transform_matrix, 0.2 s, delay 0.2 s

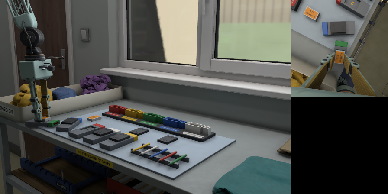R 305 -444 59, 0 -9 -100, -94 -34 3, 38. Base. Camera -406 -1681 439, 74 64 -22, 66 -75 0
matrix: 0.341 -0.940 0.001 0.305 -0.936 -0.340 -0.092 -0.444 0.087 0.031 -0.996 0.059; gripper: 0.038
base: 0.000 0.000 0.000

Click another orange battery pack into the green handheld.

matrix: 0.341 -0.940 0.002 0.305 -0.936 -0.340 -0.092 -0.445 0.087 0.030 -0.996 0.040; gripper: 0.026
